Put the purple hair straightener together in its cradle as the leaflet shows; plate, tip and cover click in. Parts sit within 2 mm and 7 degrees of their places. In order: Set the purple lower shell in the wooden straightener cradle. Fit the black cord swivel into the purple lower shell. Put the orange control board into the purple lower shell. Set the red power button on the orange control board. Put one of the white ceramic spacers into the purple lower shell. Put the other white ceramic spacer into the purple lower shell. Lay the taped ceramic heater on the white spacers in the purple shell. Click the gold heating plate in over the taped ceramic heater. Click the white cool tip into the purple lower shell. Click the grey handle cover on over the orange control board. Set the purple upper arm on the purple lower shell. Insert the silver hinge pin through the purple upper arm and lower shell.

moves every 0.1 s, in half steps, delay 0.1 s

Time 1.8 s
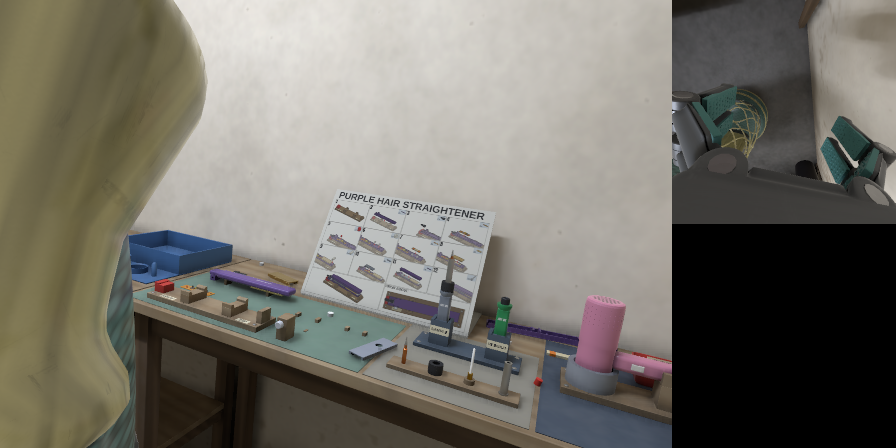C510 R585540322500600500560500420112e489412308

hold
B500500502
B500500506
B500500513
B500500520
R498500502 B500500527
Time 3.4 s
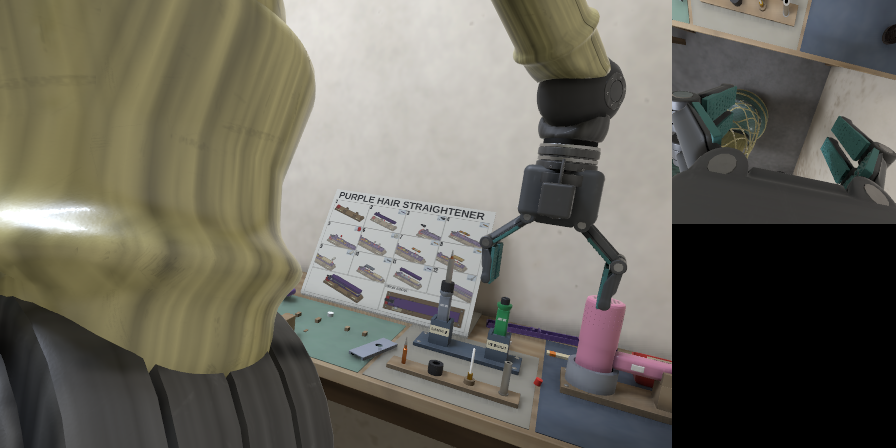C510 R559540389500600500588500453112e478412335

B500500579
B500500581
R498498500 B500500583
B500500586
B500500586
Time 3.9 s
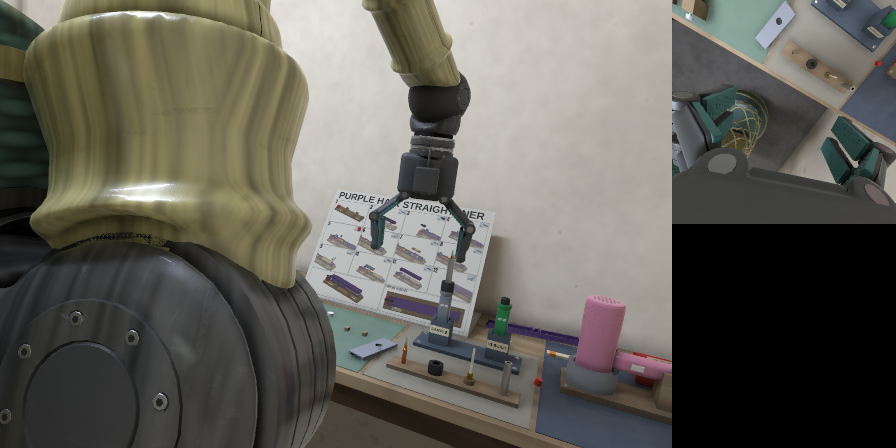C510 R525540425500600500598500482112e464412350

R500500500 B500500587
B500500586
B500500585
B500500583
B500500581
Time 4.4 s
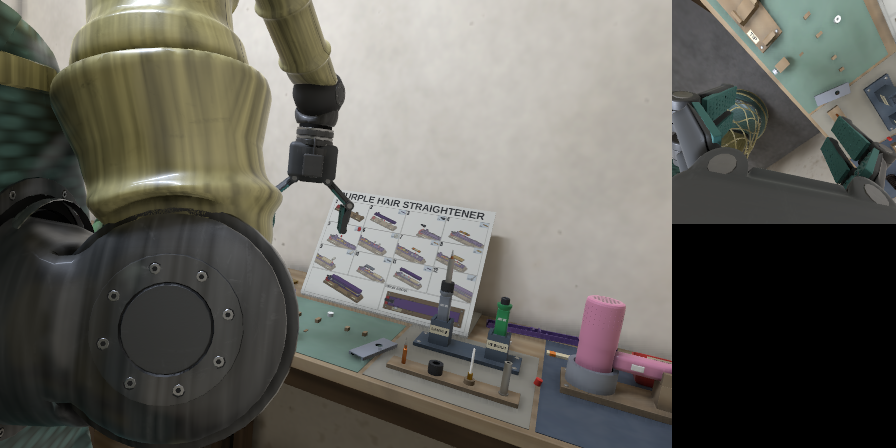C510 R475540452500600500598500517112e446412360

B500500578
B500500576
B500500573
B500500569
B500500565
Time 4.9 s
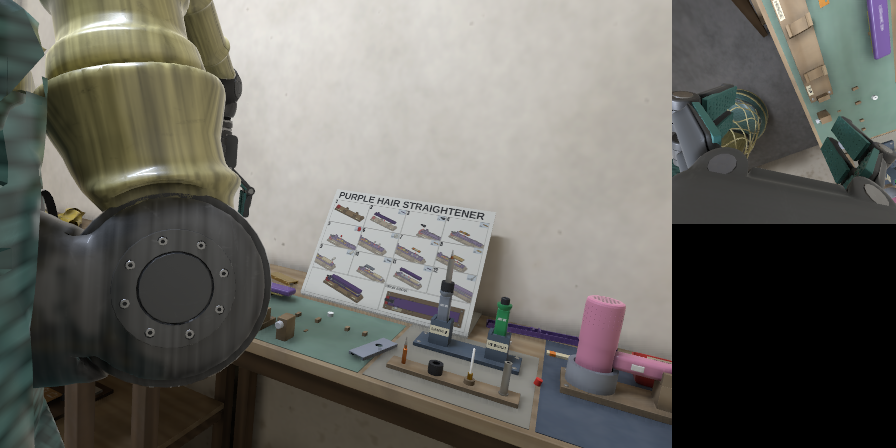C510 R435540460500600500591500541112e428412363

B500500559
B500500555
R502500500 B500500549
B500500544
B500500538
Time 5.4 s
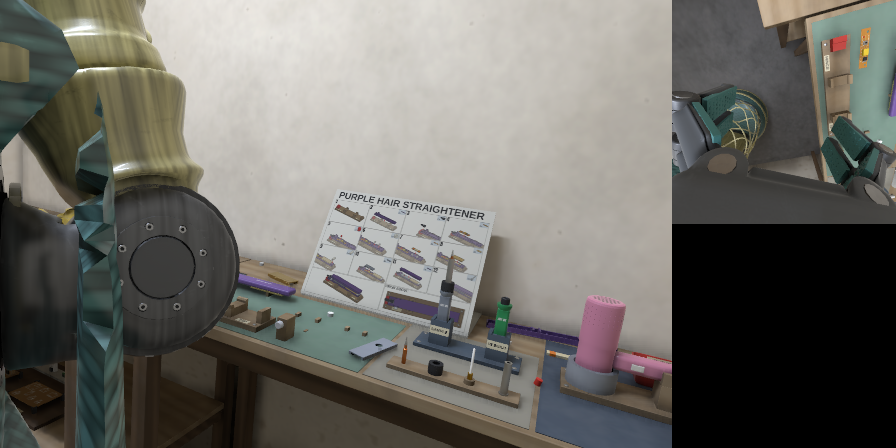C510 R403540459500600500581500558112e415412363

B500500532
R502498500 B500500525
B500500518
R504500499 B500500511
B500500505
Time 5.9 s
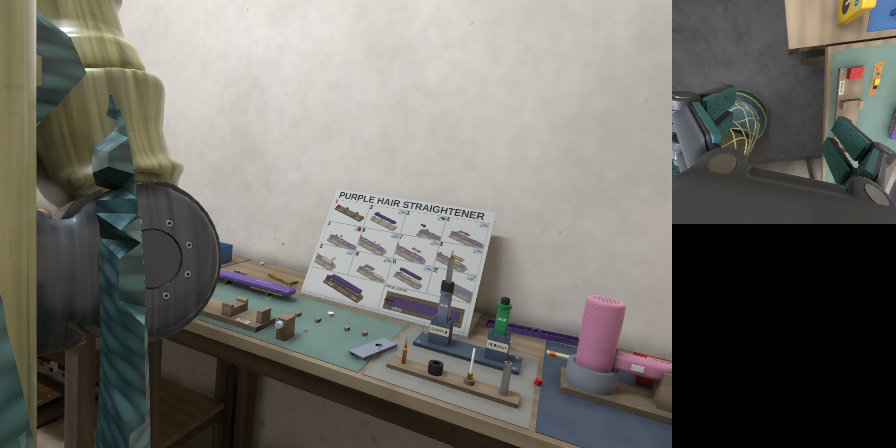C510 R390540456500600500576500565112e410412362

B505500501
B516500499
B528500499
B538500499
B547500499
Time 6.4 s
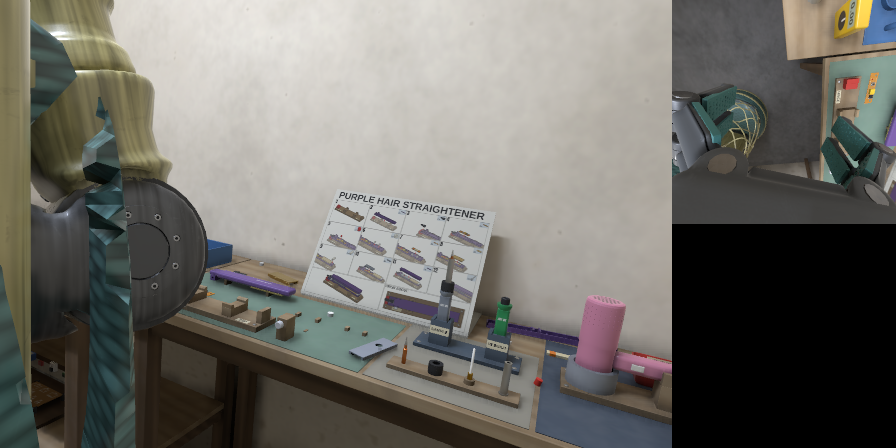C510 R383540465500600500576500565112e403412370

B555500499
B561500499
B565500499
B567500499
B565500499
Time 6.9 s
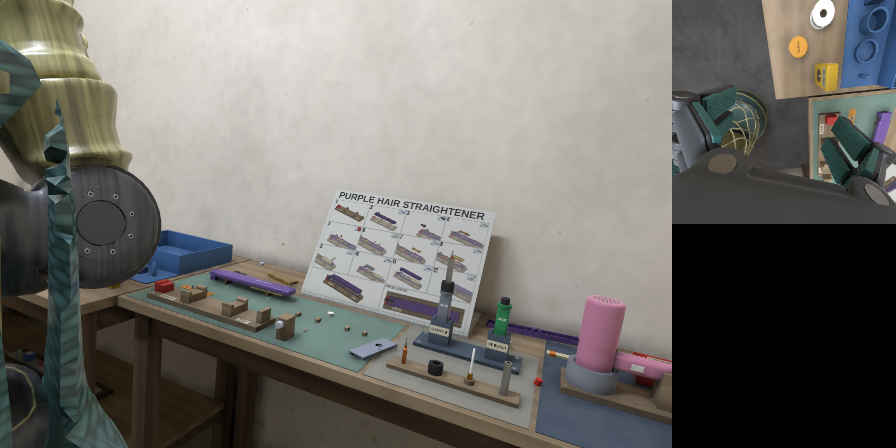C510 R362540490500600500576500565112e382412395

B561500499
B555500499
B547500499
B537500500
B527500500
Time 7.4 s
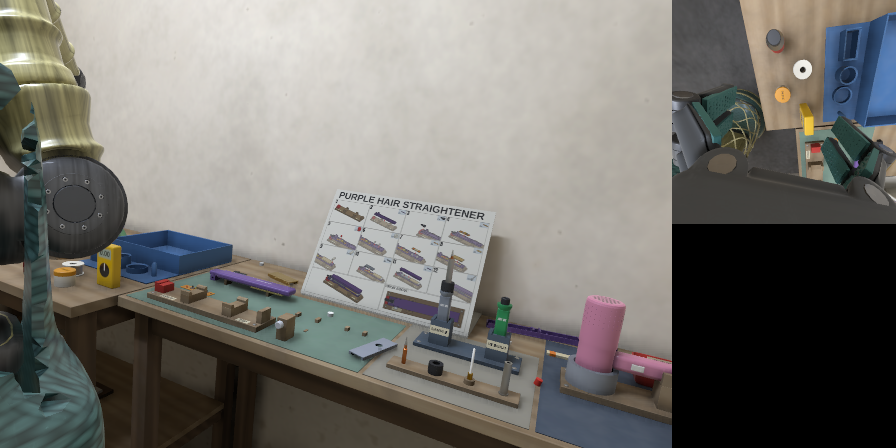C510 R344541512500600500576500565112e365412416

B515500500
B505500498
B500500493
B499500485
B499500476
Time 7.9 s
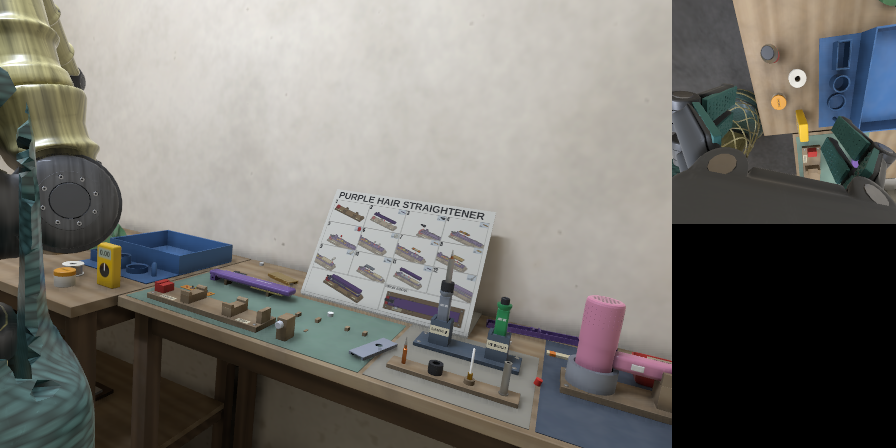C510 R346540514500600500578500563112e363412419

B499500468
R502498500 B500500460
R502498500 B500500453
B500500446
R502500500 B500500440
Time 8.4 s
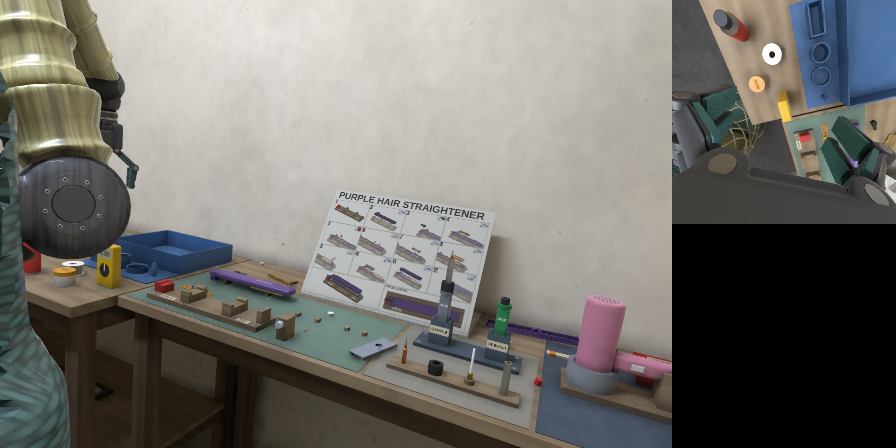C510 R371540517500600500586500550112e374412420

B500500434
R502500500 B500500429
B500500425
B500500421
B500500419
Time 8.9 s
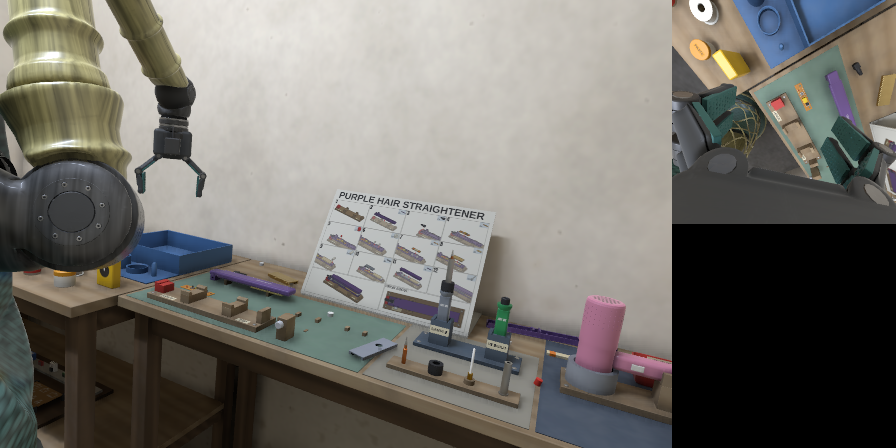C510 R415540513500600500597500525112e392411419

B500500417
B500500417
B500500417
B500500416
B500500418
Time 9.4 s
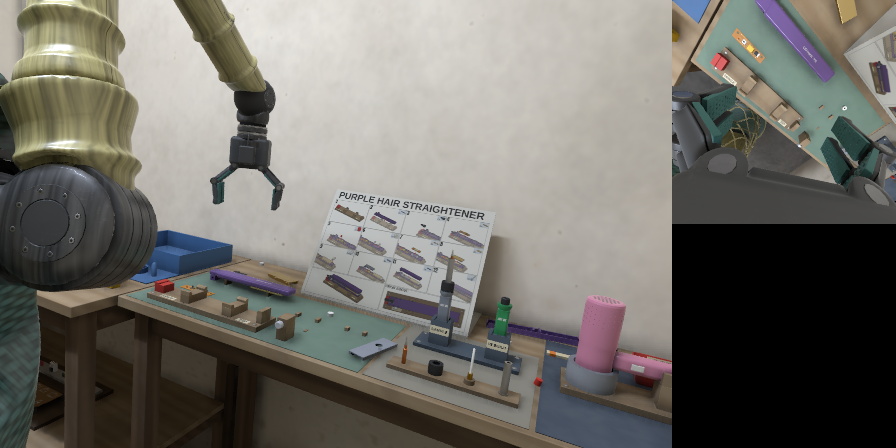C510 R462540493500600500600500494112e411411411

B500500421
B500500425
B500500428
B500500433
B500500439
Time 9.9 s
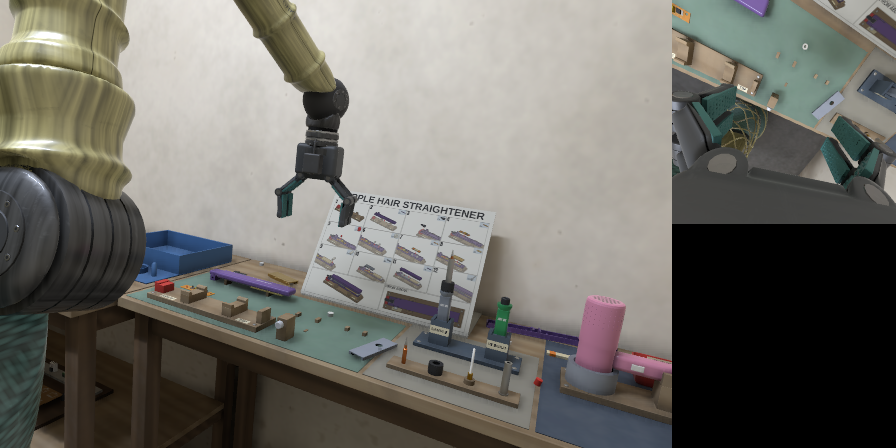C510 R497540464500600500594500467112e425411399

B500500444
B500500451
B500500458
B500500466
R496500503 B500500474
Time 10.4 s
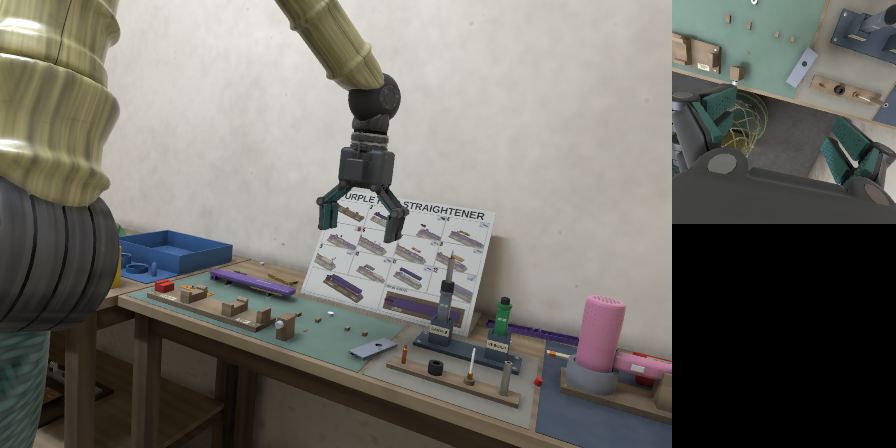C510 R514540441500600500587500451112e432411390

B500500482
R496498503 B500500491
R498498502
hold
hold
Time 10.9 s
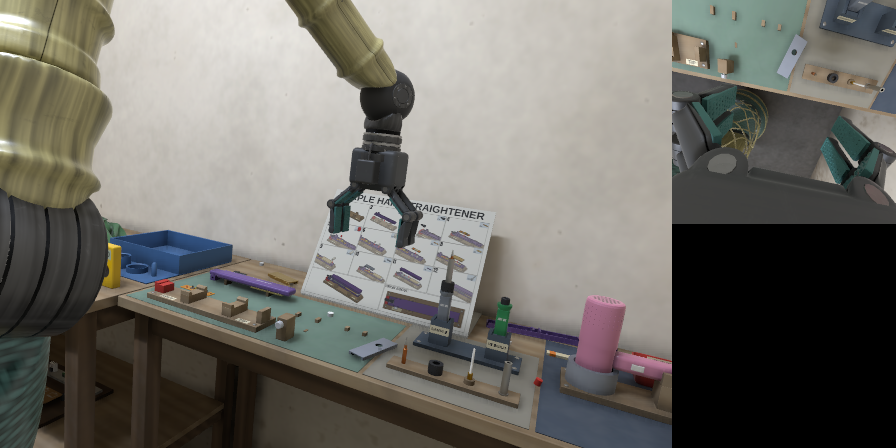C510 R516540437500600500586500448112e433412388

hold
R500482500
R505464503
R529454513500498500500
R556454524500494500495
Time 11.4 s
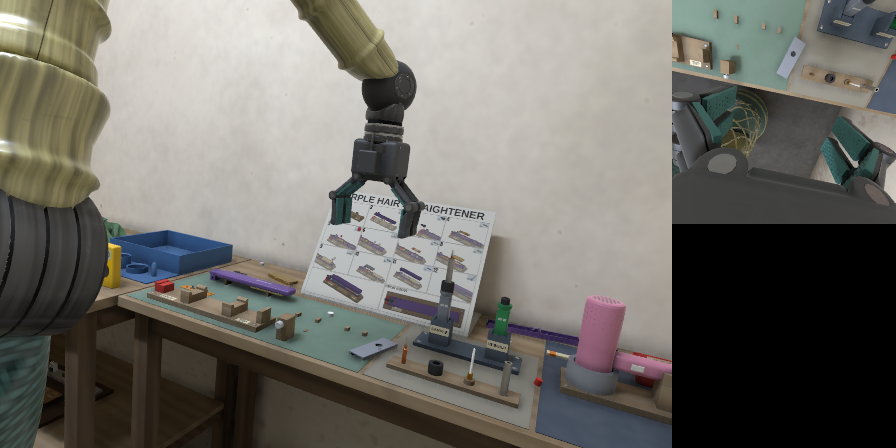C510 R519534438500600500586500449112e432411387

R585466538500488500500
R603480545500482500489e591516525
R610490549500474500500e603522526
R612498549500466500491e610526521
R611500547500460498500
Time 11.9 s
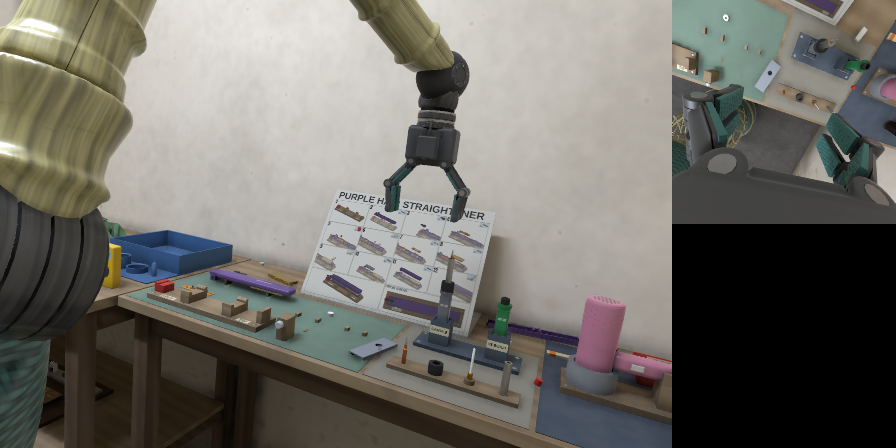C510 R545528450499600500594501467092e456415392

R611502547502454498491
R610502549502452498500
R610502549502450500491
R612506549502448500500
R610512551502448498490e606564518
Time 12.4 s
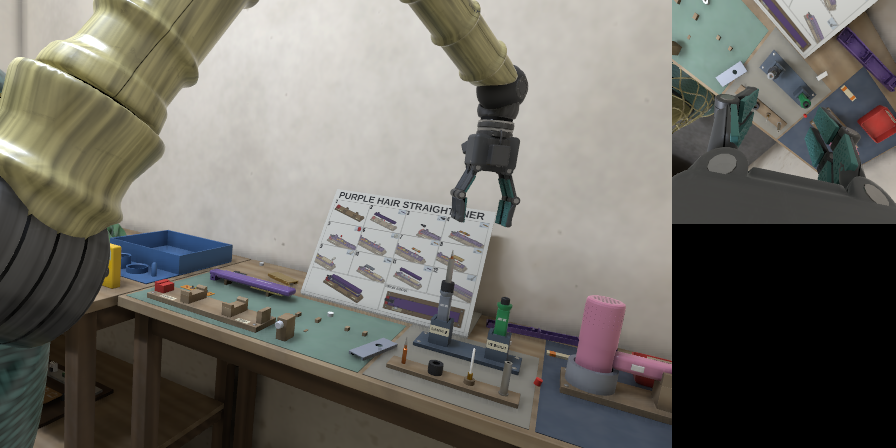C510 R575529463499600500599501511073e488427394

R608520552502448498500e599574525
R602526553502448498491
R600540551502448498500
R598552550502448500496
R590564551502448500500
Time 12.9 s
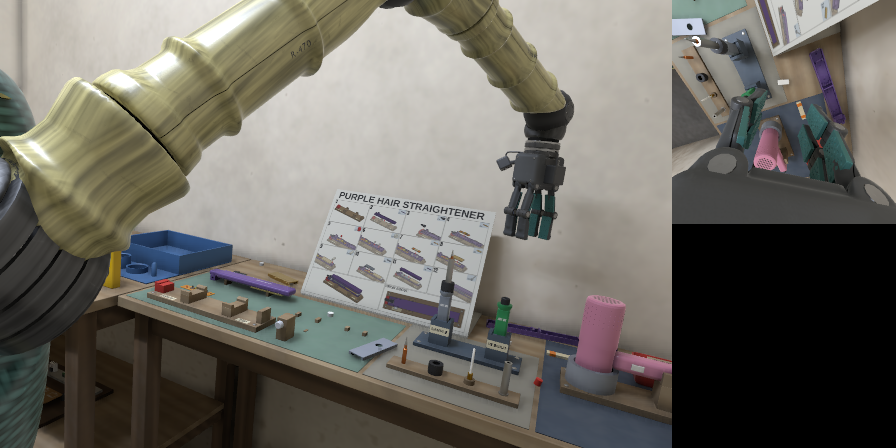C510 R606539478499600500580501560049e514451402

R582574551502448498500
R571586547502448498500
R558596544502450500500
R549606539502456500500
R538608537502462498500
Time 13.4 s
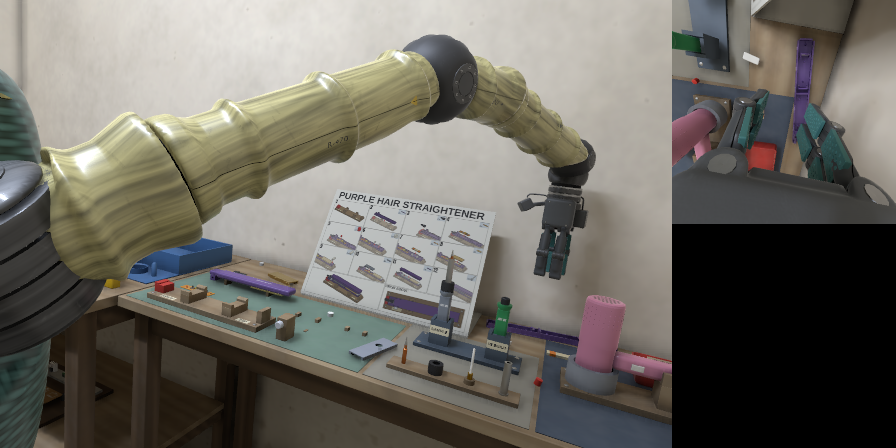C510 R622561488499600499550501586049e531485412

R526600529502470498500
R515584524502476500500
R507558515502484500500
R502536510502492500500
R499518506502496498500
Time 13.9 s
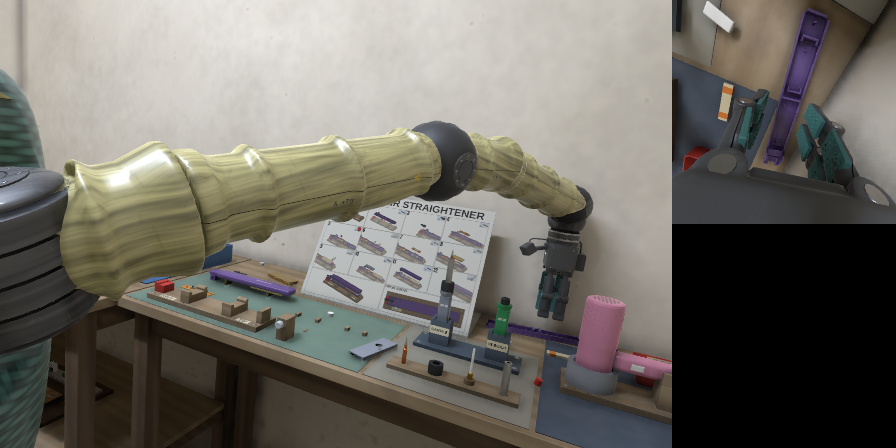C510 R627580493499600500533500594049e535506417

R499510504
hold
hold
hold
hold
hold
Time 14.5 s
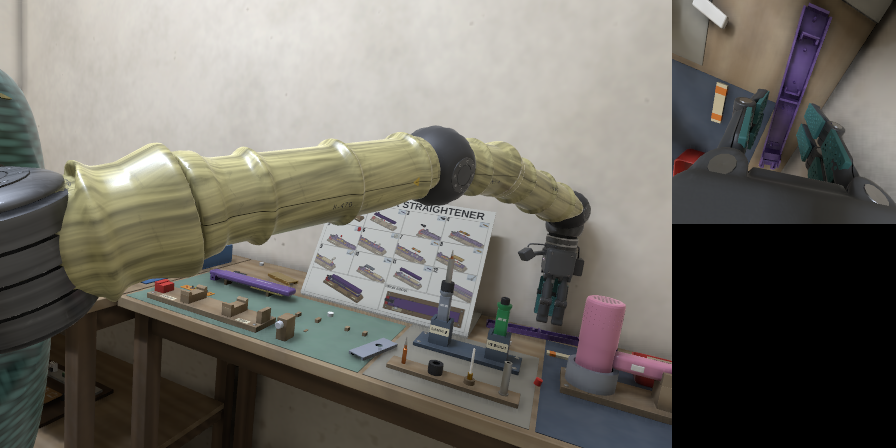C510 R627582494500600500532500595049e534507418

hold
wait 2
R502516502
R507532505
R507542505
R505536503
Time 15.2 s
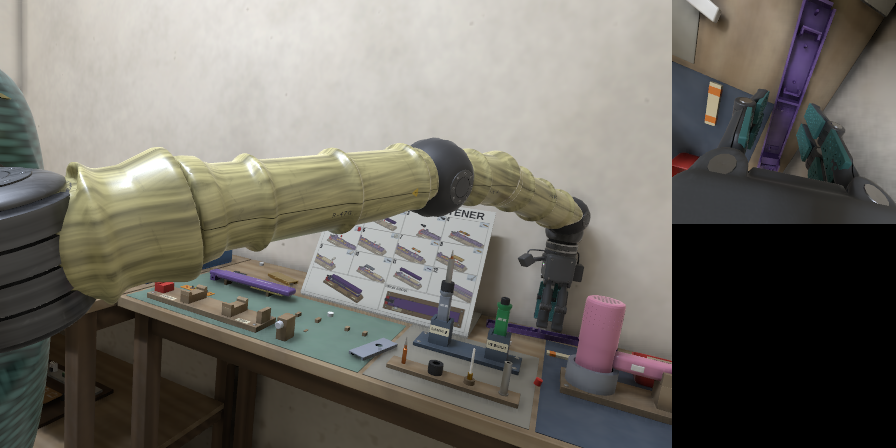C510 R628588494500600500532500595049e535514419

R500524502
R498514500
hold
hold
hold
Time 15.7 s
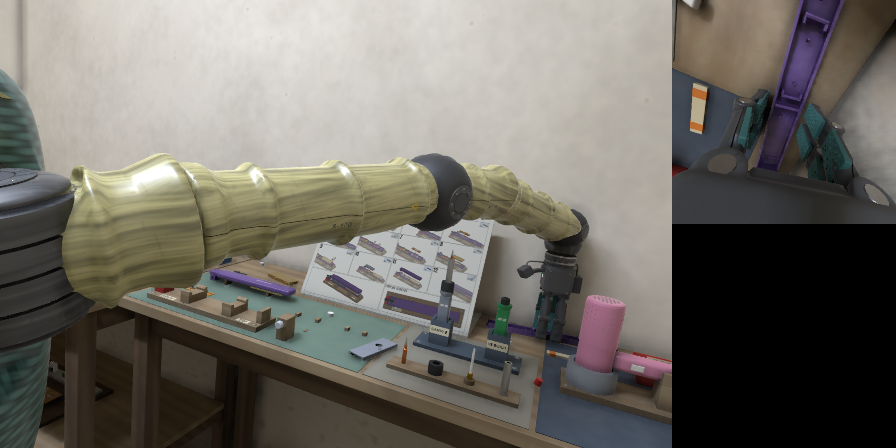C510 R628591494500600500532500595049e535516419

R500498500500500500480
hold
hold
hold
hold
R498498500500500500493
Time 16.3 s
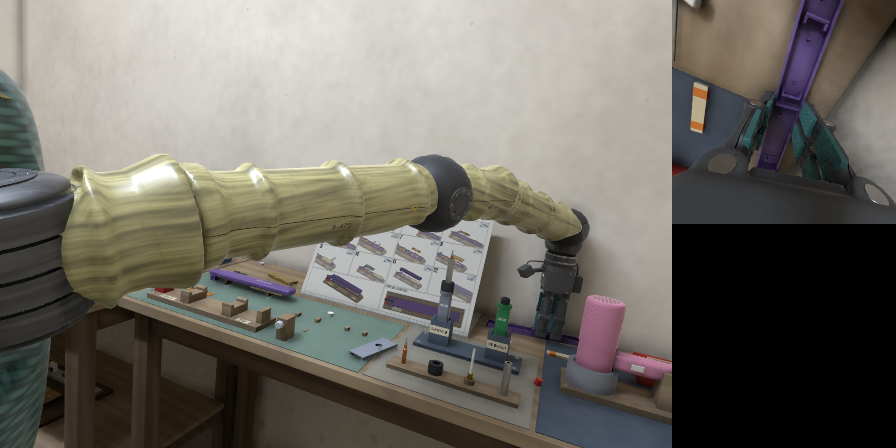C510 R628591494500600500532500595034e535517419

R498498500500500500504
hold
hold
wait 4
Re512506489
R500500498
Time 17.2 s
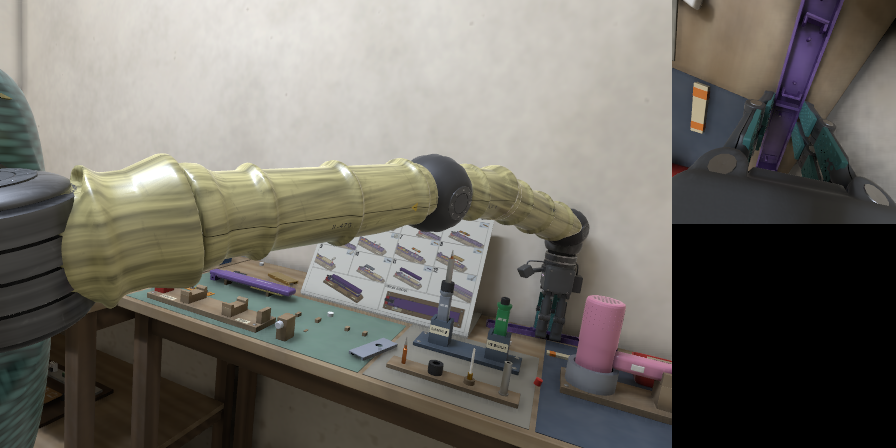C510 R628591494500600500532500595034e536517418

Re513506485
hold
Re512510487
hold
Re512510487
